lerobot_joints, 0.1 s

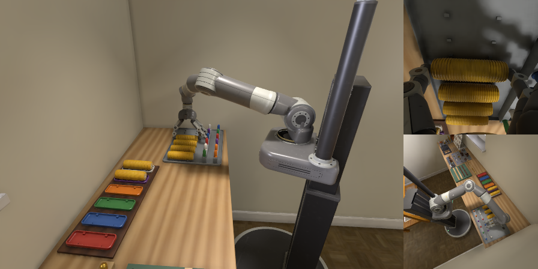R joints -21 70 -62 81 40 90 82, 667 -130 43, -5 13 -99, -94 -35 0, 136, tips 0 -83 177, 30 122 159, 0 77 179, -30 121 161. Torso joints 810. Base. Camera 16 959 660, 41 -81 -43, -89 -45 1
{"j1.pos": -20.6, "j2.pos": 70.0, "j3.pos": -62.2, "j4.pos": 81.4, "j5.pos": 40.3, "j6.pos": 89.6, "j7.pos": 81.8, "grip.pos": 90, "thumb_x.pos": 0.0, "thumb_y.pos": -82.9, "thumb_z.pos": 176.6, "index_x.pos": 30.3, "index_y.pos": 121.8, "index_z.pos": 159.1, "middle_x.pos": 0.0, "middle_y.pos": 76.9, "middle_z.pos": 178.6, "ring_x.pos": -30.3, "ring_y.pos": 120.8, "ring_z.pos": 160.5, "t1.pos": 809.9, "forward.pos": 0.0, "left.pos": 0.0, "turn_left.pos": 0.0}

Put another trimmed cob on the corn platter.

{"j1.pos": -20.6, "j2.pos": 69.7, "j3.pos": -62.3, "j4.pos": 81.4, "j5.pos": 39.9, "j6.pos": 89.8, "j7.pos": 81.8, "grip.pos": 78, "thumb_x.pos": 0.0, "thumb_y.pos": -76.8, "thumb_z.pos": 178.1, "index_x.pos": 30.3, "index_y.pos": 113.8, "index_z.pos": 165.1, "middle_x.pos": 0.0, "middle_y.pos": 65.9, "middle_z.pos": 180.6, "ring_x.pos": -30.3, "ring_y.pos": 112.8, "ring_z.pos": 166.5, "t1.pos": 809.9, "forward.pos": -0.2, "left.pos": 0.0, "turn_left.pos": 0.0}
